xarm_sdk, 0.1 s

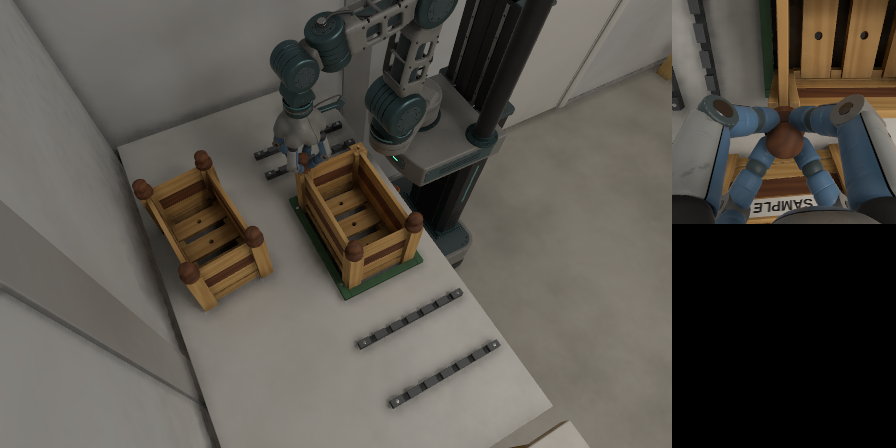R 454 110 197, 0 0 -100, 71 71 0, 21, tips 0 -19 156, 20 0 156, 0 21 156, -20 0 156. Base. Camera 683 710 979, -24 -45 -86, -89 46 1
arm.set_servo_cartesian([454.2, 109.8, 196.6, 179.8, 0.0, 135.0])
arm.set_gripper_position(113)
arm.move_thumb(0.0, -18.9, 155.6)
arm.move_index(19.7, 0.0, 155.8)
arm.move_middle(0.0, 21.4, 156.0)
arm.move_ring(-20.5, 0.0, 156.1)
base.move(0.0, 0.0, 0.0)

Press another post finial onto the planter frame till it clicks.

arm.set_servo_cartesian([454.2, 109.9, 188.5, 179.8, 0.0, 135.0])
arm.set_gripper_position(34)
arm.move_thumb(0.0, 3.0, 142.9)
arm.move_index(-13.3, -1.0, 133.8)
arm.move_middle(0.0, -11.9, 134.3)
arm.move_ring(12.5, -1.0, 134.1)
base.move(0.3, 0.0, 0.0)
